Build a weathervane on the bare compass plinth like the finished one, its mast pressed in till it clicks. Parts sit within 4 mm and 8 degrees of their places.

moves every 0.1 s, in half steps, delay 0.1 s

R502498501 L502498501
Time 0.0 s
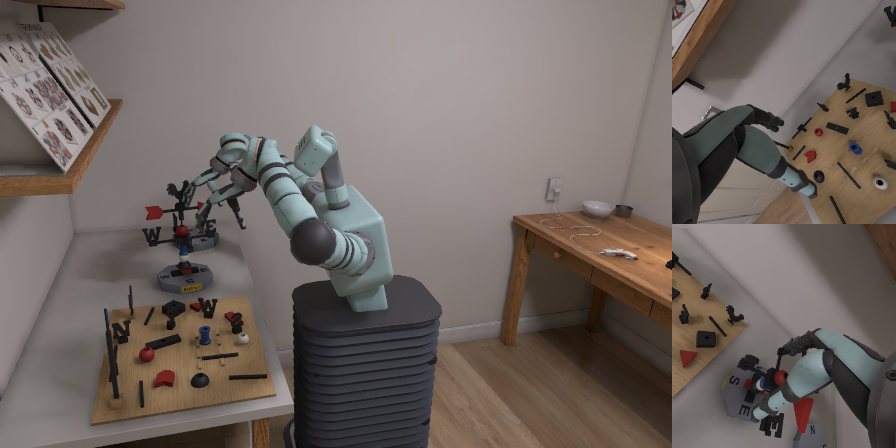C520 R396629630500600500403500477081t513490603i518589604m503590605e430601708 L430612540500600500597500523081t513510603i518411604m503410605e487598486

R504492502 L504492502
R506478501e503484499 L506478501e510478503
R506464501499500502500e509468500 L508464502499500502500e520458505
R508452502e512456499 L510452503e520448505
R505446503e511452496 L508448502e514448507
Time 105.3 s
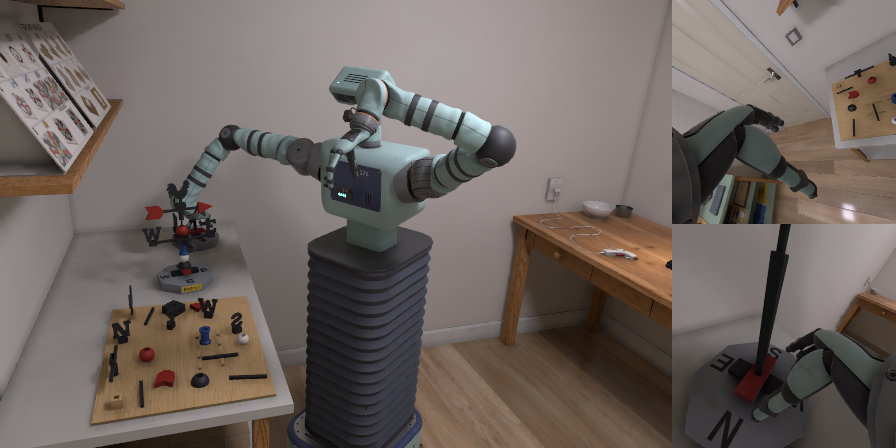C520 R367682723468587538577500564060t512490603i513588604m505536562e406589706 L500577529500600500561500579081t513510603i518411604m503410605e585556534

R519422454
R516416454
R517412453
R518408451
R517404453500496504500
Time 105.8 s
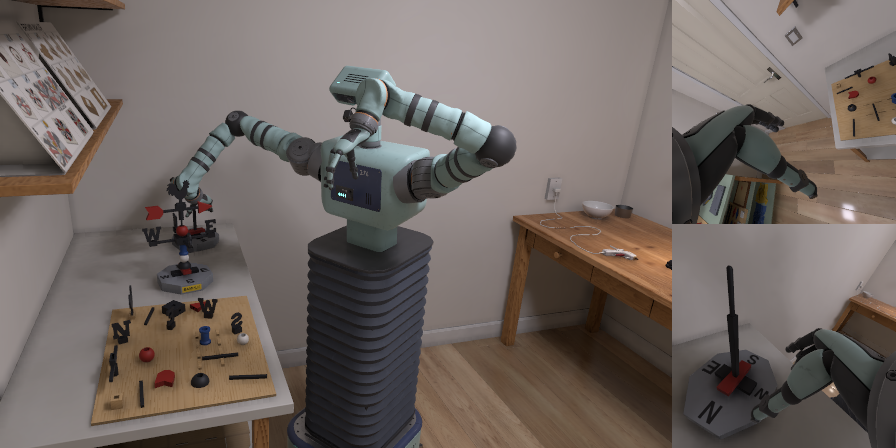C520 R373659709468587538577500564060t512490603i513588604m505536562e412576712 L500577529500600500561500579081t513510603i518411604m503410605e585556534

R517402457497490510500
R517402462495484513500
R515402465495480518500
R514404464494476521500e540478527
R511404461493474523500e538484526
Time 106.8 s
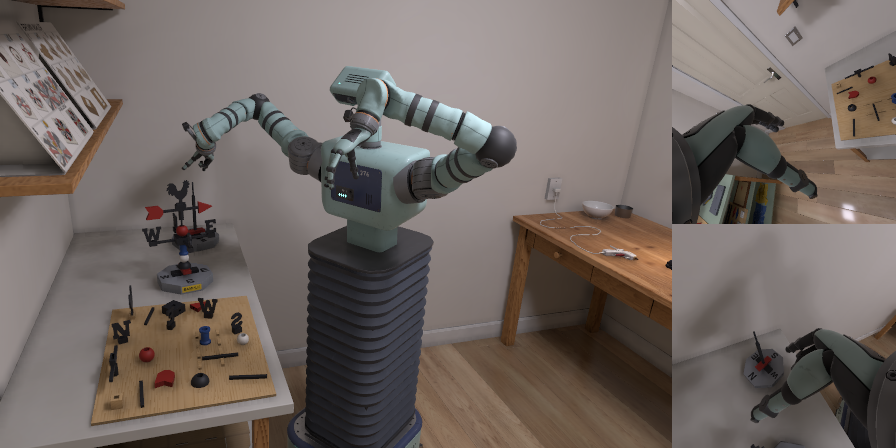C520 R376614685435575513546525585060t512490603i513588604m505536562e426565721 L501577529500600500561500579081t513510603i518411604m503410605e585556534

R493498487
hold
hold
hold
hold
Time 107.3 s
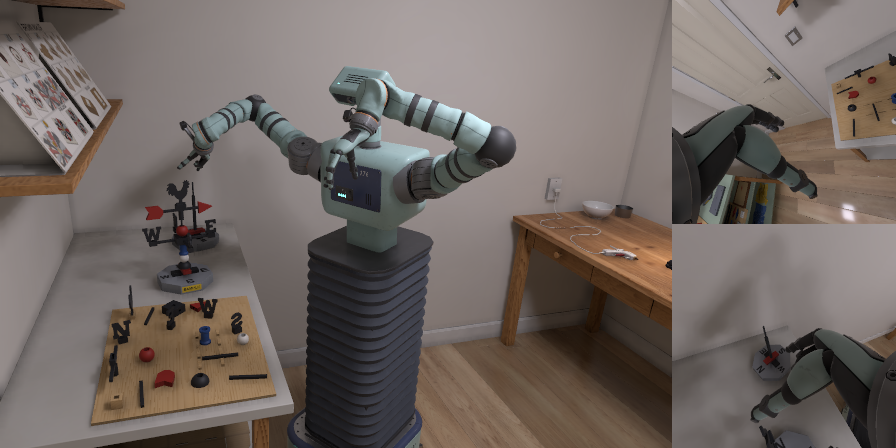C520 R373613681432573510541527587060t512490603i513588604m505536562e424566720 L500577529500600500561500579081t513510603i518411604m503410605e585556534

hold
hold
hold
B501502500
B504506500
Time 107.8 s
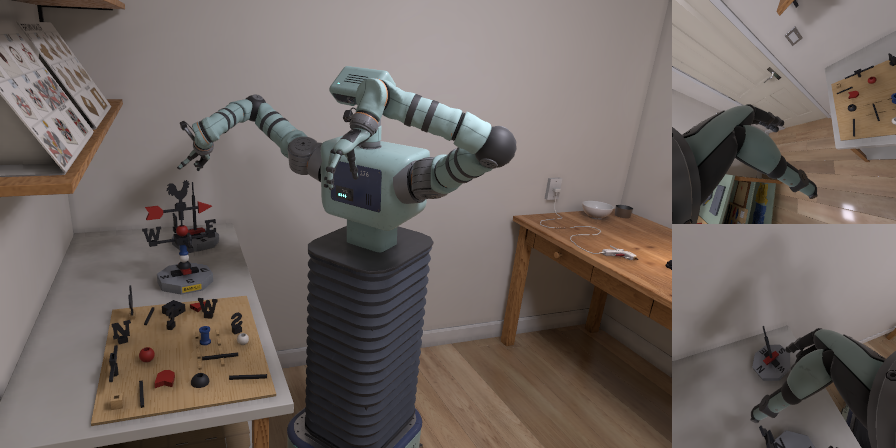C520 R373613681432573510541527587060t512490603i513588604m505536562e424566719 L500577529500600500561500579081t513510603i518411604m503410605e585556533

B508512500
B512519500
B515525499
B519531499
B523536499
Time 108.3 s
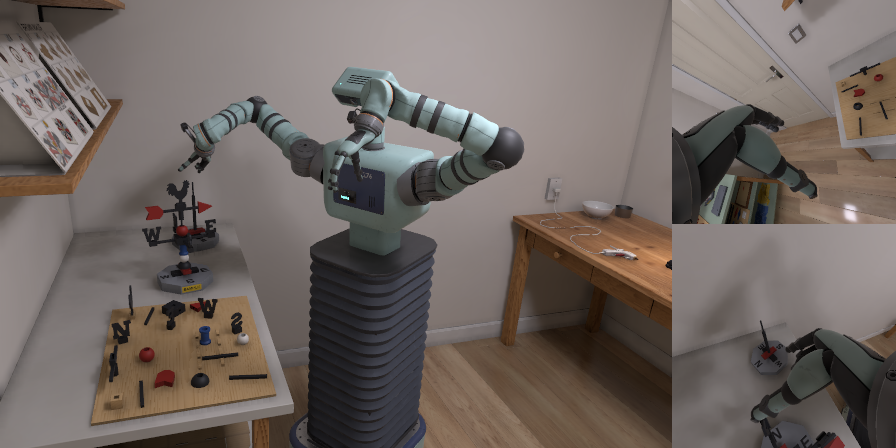C520 R376614673432573510541527587060t512490603i513588604m505536562e427566711 L503577521500600500561500579081t513510603i518411604m503410605e589557525

B526541500
B528545500
B530549499
B532553499
B534555499
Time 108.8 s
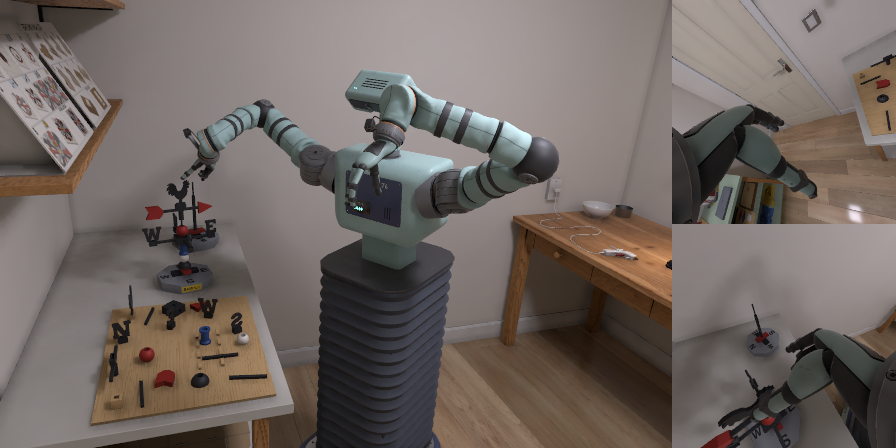C520 R387614644432573510542527587060t512490603i513588604m505536562e439566679 L513577491500600500562500579081t513510603i518411604m503410605e600557492

B536557499
B537559499
B538560499
B538560499
B537560499
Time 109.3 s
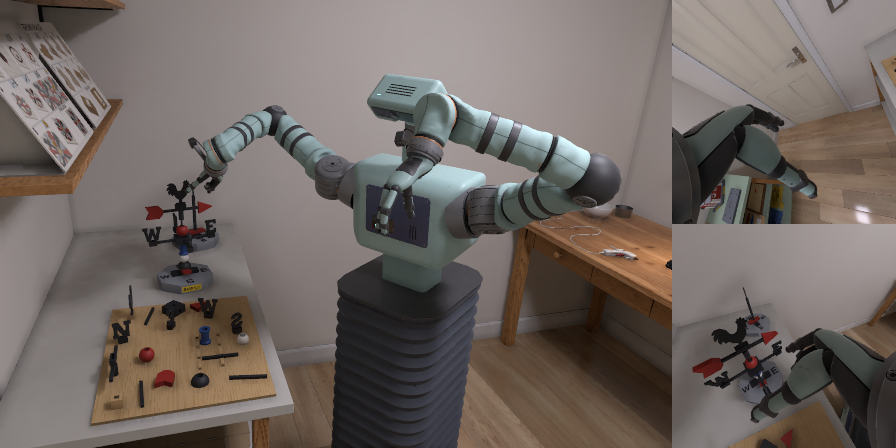C520 R399614613432573510542527587060t512490603i513588604m505536562e450566650 L525577459500600500562500578081t513510603i518411604m503410605e609556463

B536559499
B535557499
B533553499
B531550499
B529547500
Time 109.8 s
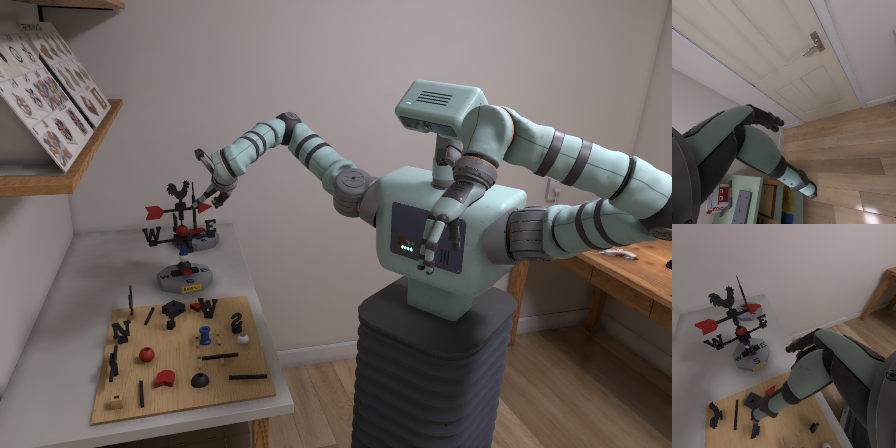C520 R413613574432573511542526587060t512490603i513588604m505536562e465566610 L539577420500600500562500578081t513510603i518411604m503410605e624556422

B527543500
B524538499
B521533499
B517528500
B513522500
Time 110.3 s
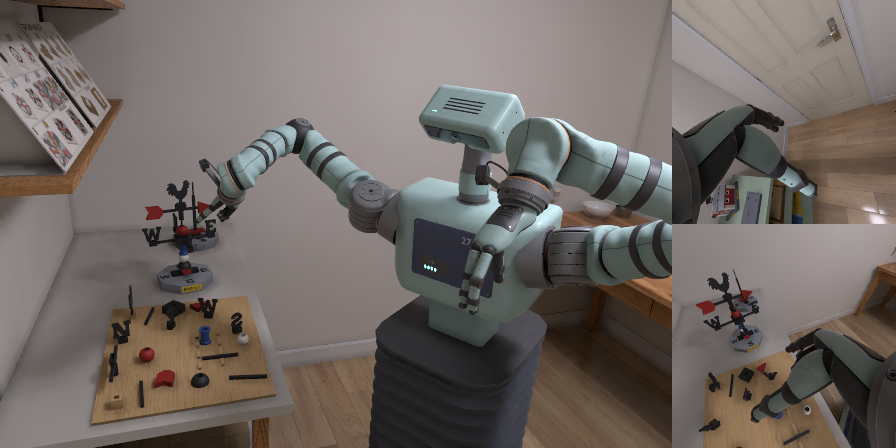C520 R421613552432573511542526587060t512490603i513588604m505536562e472566591 L546577398500600501563500578081t513510603i518411604m503410605e630556402

B510516500
B506509500
hold
hold
hold
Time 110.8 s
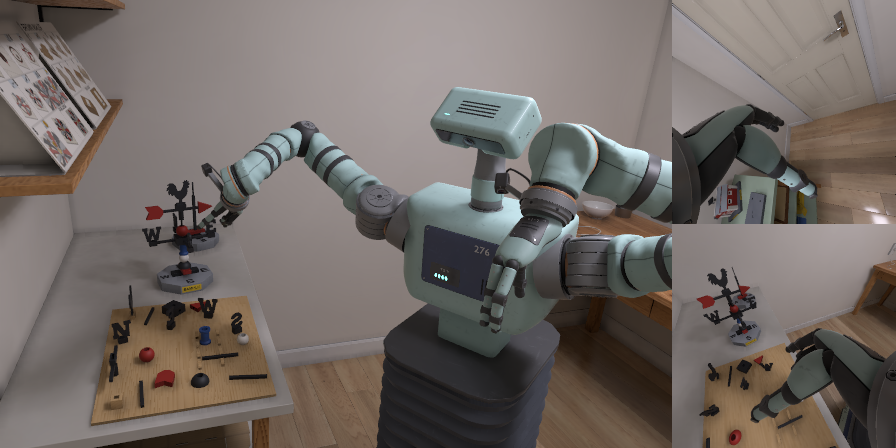C520 R424613544432573511542526587060t512490603i513588604m505536562e475566582 L549577390500600500562500578081t513510603i518411604m503410605e633556394

hold
hold
hold
hold
hold
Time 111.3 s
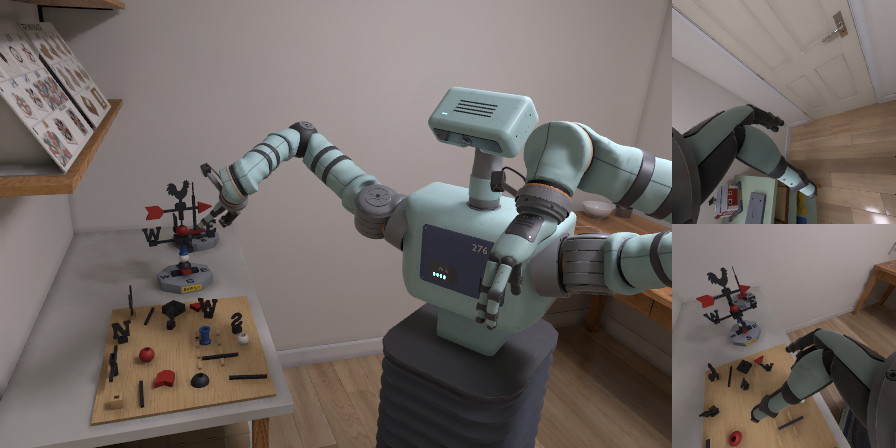C520 R423613545433573511542527587060t512490603i513588604m505536562e475566582 L549577390500600500562500578081t513510603i518411604m503410605e633556394

hold
hold
hold
hold
R496506482499494502500t500510501i500494501
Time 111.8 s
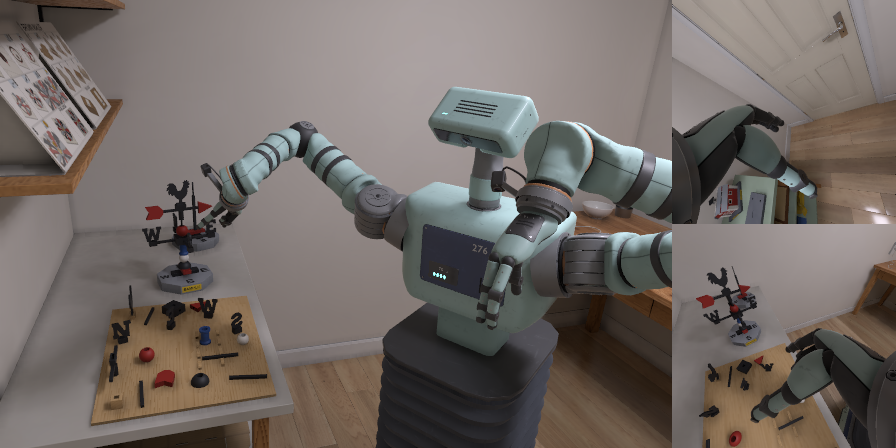C520 R423613545432573511542527587060t512490603i513588604m505536562e475566582 L549577391500600500562500578081t513510603i518411604m503410605e633556394

R490520466499488506500t500516501i500489501
R489542450498484508500t500515501i500488501
R493562438498480508500t500505500i500491499
R498576434499478506500t500502500i500502499
R502582434502480505500t500508500i500497500
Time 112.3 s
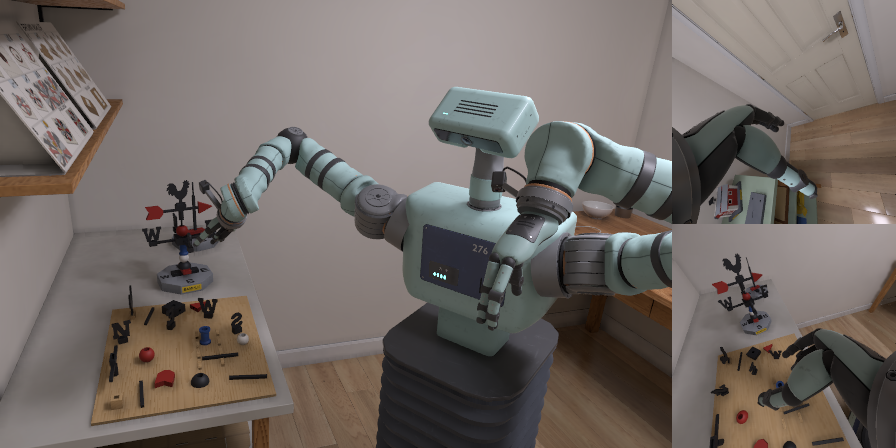C520 R421623534428569502531529591039t513504605i513575606m505536562e467570577 L549577390500600500562500578081t513510603i518411604m503410605e633556394

R505586437504484502500t500502500i500498500
R504590444507488499500t500506500i500492500
R503592450509492496500t501511499i501486499m500500498
R505594455513494493500t500498500i500501500m500500501
R506598462513498491500m500500501
